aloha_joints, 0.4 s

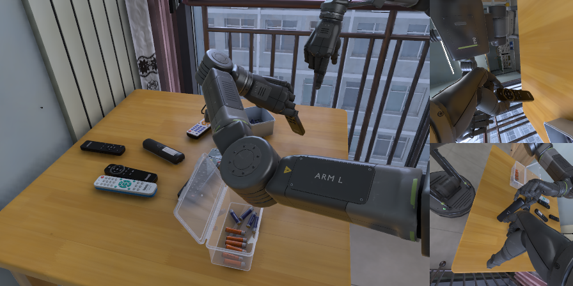R joints 121 61 -97 102 119 -85 -49, 450 -271 187, -1 -26 -97, -1 97 -26, 72, tips 15 -12 123, 15 106 124, 6 43 74, -10 40 66, -21 39 60. L joints 85 4 -59 56 124 -105 -148, 479 -95 147, -14 -80 -59, 98 -18 0, 19, tips 15 -23 124, 15 -68 125, 6 -45 62, -10 -43 56, -22 -42 51. Torso joints 171. Base. Camera 174 596 573, 51 -64 -58, -81 -59 -5
[1.481, 0.064, -1.038, 0.970, 2.164, -1.825, -2.586, 0.20, 0.015, -0.023, 0.124, 0.015, -0.068, 0.125, 0.006, -0.045, 0.062, -0.010, -0.043, 0.056, -0.022, -0.042, 0.051, 2.117, 1.068, -1.687, 1.779, 2.076, -1.484, -0.847, 0.75, 0.015, -0.012, 0.123, 0.015, 0.106, 0.124, 0.006, 0.043, 0.074, -0.010, 0.040, 0.066, -0.021, 0.039, 0.060, 0.171, 0.000, 0.000, 0.000]

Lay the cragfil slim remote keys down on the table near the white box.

[1.524, 0.140, -1.198, 0.989, 2.144, -1.853, -2.574, 0.04, 0.016, -0.041, 0.120, 0.018, -0.051, 0.120, 0.006, -0.045, 0.062, -0.010, -0.043, 0.057, -0.022, -0.042, 0.052, 2.117, 1.069, -1.688, 1.778, 2.076, -1.483, -0.848, 0.75, 0.015, -0.012, 0.123, 0.016, 0.106, 0.124, 0.006, 0.043, 0.074, -0.010, 0.040, 0.066, -0.021, 0.039, 0.060, 0.172, 0.000, 0.000, 0.000]
